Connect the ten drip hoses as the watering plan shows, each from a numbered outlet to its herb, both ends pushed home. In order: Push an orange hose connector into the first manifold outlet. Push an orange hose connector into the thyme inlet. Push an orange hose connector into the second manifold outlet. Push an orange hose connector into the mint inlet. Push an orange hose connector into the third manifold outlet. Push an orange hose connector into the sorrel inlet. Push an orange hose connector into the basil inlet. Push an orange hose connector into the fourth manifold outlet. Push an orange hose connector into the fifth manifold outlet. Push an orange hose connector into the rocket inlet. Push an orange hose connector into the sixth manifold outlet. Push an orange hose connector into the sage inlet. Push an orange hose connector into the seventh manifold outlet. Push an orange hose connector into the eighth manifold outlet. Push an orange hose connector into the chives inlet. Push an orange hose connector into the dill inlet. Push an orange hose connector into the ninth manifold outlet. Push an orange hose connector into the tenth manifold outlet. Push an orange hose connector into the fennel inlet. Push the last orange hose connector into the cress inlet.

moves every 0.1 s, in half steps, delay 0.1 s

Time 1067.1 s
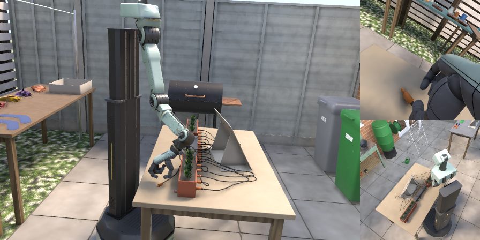C517 R486691604500599485401502513013t522534629i523579630m508552589r487548579e477604682

R503524489502510496500t500499501i500501501m500500501r500500501
R501522494
R499518498t500499500m500500501
R500514500
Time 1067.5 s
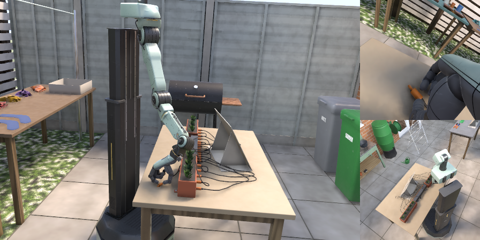C517 R486697601502599487402505521012t522534629i523578630m508552589r487548579e480600674

R500506500
R500502500
hold
hold
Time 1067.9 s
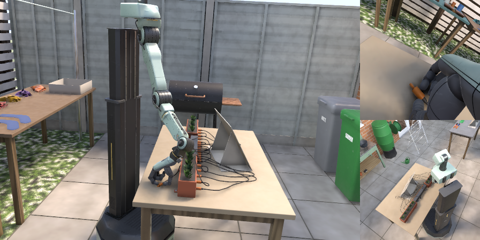C517 R486699601502599487402505521012t522534628i524578630m508552589r487548580e481599673

Rt500501500i500498500
Rt500505500i500495500
hold
Ri501495500
Ri501495500
Rt500499500
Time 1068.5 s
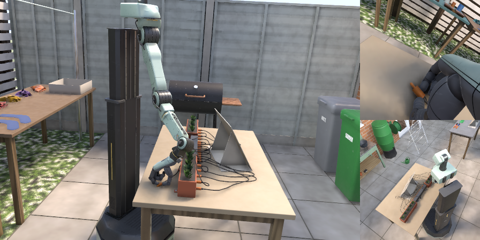C517 R486699602502599487402505521006t522538628i524574630m508552589r487548580e481599673

Rt500499499i500499499m500500499r500500499
Rt500503498i500497498m500500496r500500497
Rt501507497i501495497r500500496
R500496500t501507497m500500496
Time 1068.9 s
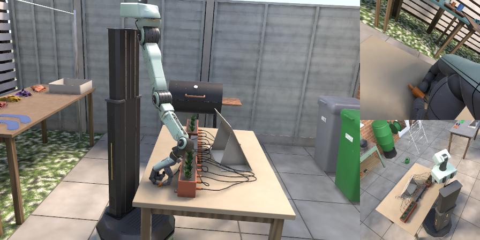C517 R486699602502599487402505521005t522538628i524571630m508552588r487548579e481599673

R500490500t501508498i501493498m500500496r500500496
R500484500m500500496
R500478500m500500496r500500497
R500472500t501508497i501492497m500500496r500501497
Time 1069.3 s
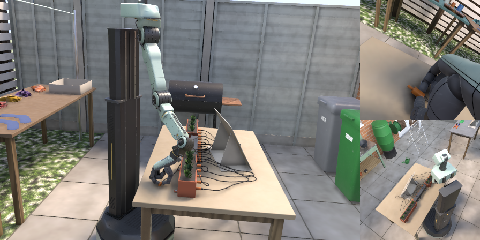C517 R486697601502599487402505521002t522540628i524569630m508553583r487548574e480600674

R498470501t502509497m500500496r500501497
R500470500m500500497r500501497
R500476500m500501497r500501497
R500488500
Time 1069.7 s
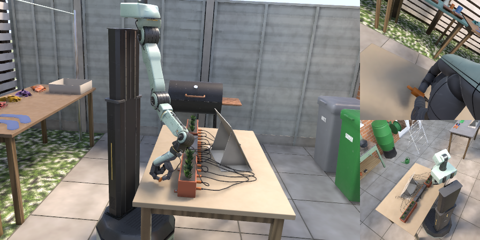C517 R486691601502599487402505521001t522541628i524569630m508553578r487549570e478602678

hold
Rr500502499
hold
R501498502
R498492513500494500500
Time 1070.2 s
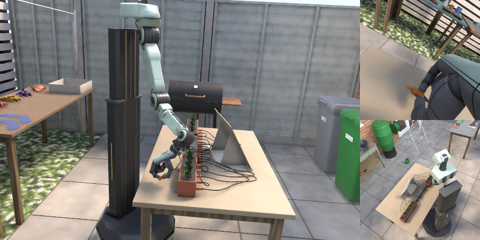C517 R486689601502599487402505521002t522541628i524569631m508554576r487552568e478602678

R497484525500488500500
R495474541500484500500
R493468554502480499500
R497468568502474499500
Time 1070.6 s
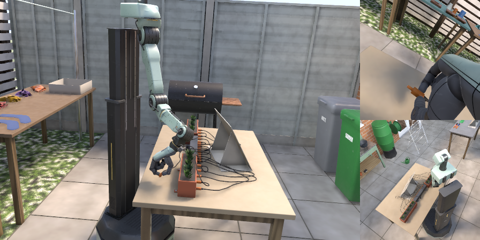C517 R486685607503599487401505513002t522541628i524569631m508554576r487552568e474607687

R500468577502470499500
R509474591503468501500
R520484605505464504500
R530494613506462506500
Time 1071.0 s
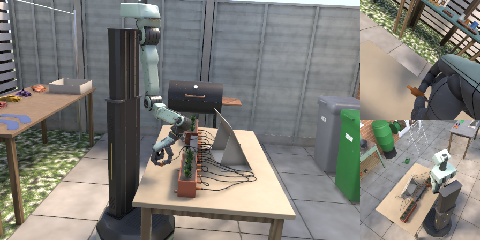C517 R486678623506599490400505492002t522541628i524569631m508554576r487552568e465613707

R535502615507464507500
R536504609505464509500
R535500598507462507500
R536496593506462506500
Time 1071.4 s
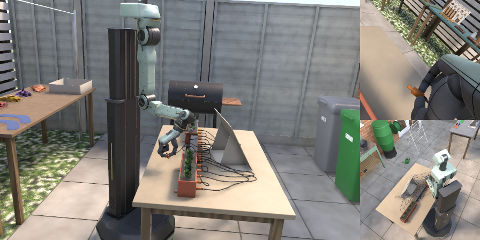C517 R494678648502600494407500464001t522541628i524569631m508554576r487552568e454614722

R539494586506460506500
R540492584506458506500
R540490581505458504500
R541492583505458504500
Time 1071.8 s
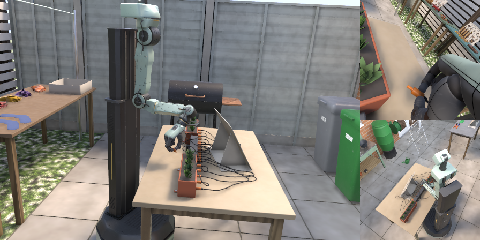C517 R502676668498600496422496438001t522541628i524569631m508554576r487552568e445614725

R545492580506456501500
R547492581506452501500
R550490582507450500500
R555490586507446500500
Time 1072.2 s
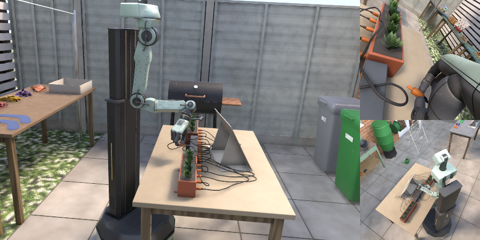C517 R511674685496600496447495415001t522541628i524569631m508554576r487552568e441613721

R558488591507442500500
R561484596507440500500
R562482598507436500500
R558480594506432501500
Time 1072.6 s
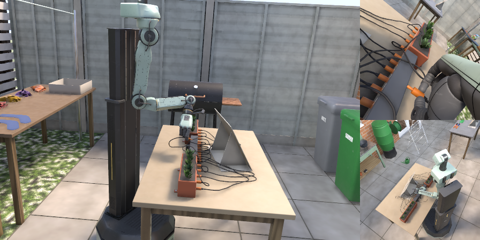C517 R524671705496600498488497401001t522541628i524569631m508554576r487552568e442613717

R551478586502432503500
R543476577502432503500t503509497
R538476573502430503500
R531474573503428501500
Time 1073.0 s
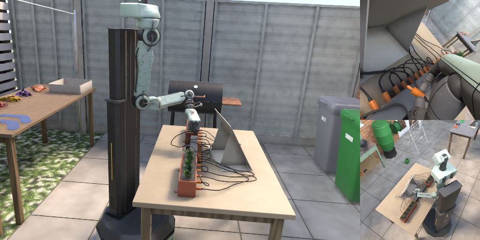C517 R535666724494600496538499407001t522541628i524569631m508554576r487552568e445614716

R527472578504430500500
R526472585507430500500
R529474593509430499500
R533478599509432499500
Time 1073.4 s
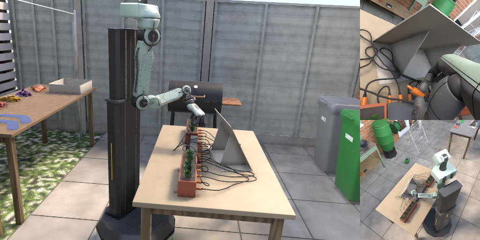C517 R542660741495600495580501440001t522541629i524569631m508554576r487552568e445614714

R540484607507436496500
R547492612506438494500
R550502612503442493500
R549510603503448493500
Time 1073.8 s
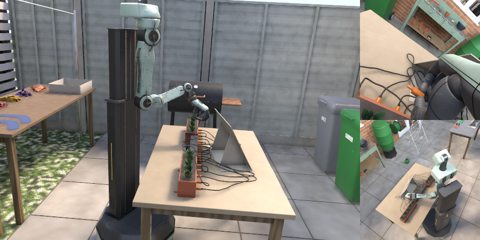C517 R550656763499600497599501485001t522541629i524569631m508554576r487552568e451614717

R541514585507452496500
R530516564508458498500
R520514544505470497500
R512508528503480498500
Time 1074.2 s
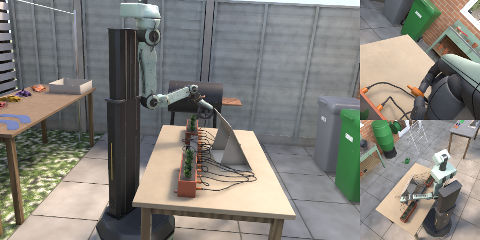C517 R559659782502600499598498521001t522541629i524569631m508554576r487552568e459614723

R506504513
hold
hold
hold
